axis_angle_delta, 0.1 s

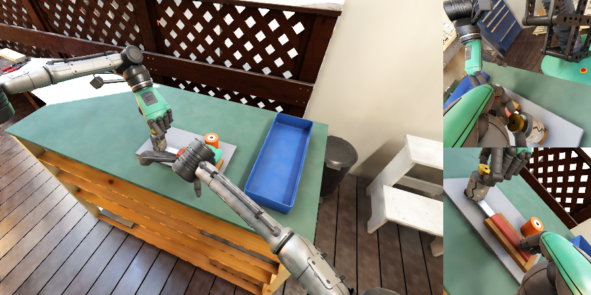R 493 166 47, 1 1 -100, 87 49 1, 96, tips 15 -12 123, 21 106 124, 4 106 125, -13 107 122, -28 104 102. L 518 357 82, 0 -1 -100, 34 94 0, 19, tips 17 -23 106, 17 -71 107, 7 -44 74, -10 -40 66, -21 -39 60. Base. Camera 235 -81 541, 56 38 -74, 56 -83 -1

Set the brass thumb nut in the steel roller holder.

right position: 0.0 -0.1 -0.2; rotation: -0.47 0.87 -0.12 0.7; thumb: 0.0 0.0 0.0; middle: 0.0 -0.3 0.1
left position: -0.1 0.0 0.1; rotation: 0.02 0.03 -1.00 22.5; gripper: 1.5; thumb: 0.0 -0.5 0.0; index: 0.0 0.5 0.0; middle: 0.0 0.0 0.0; ring: 0.0 0.0 0.0; little: 0.1 0.0 0.0
base: 0.0 0.0 0.0
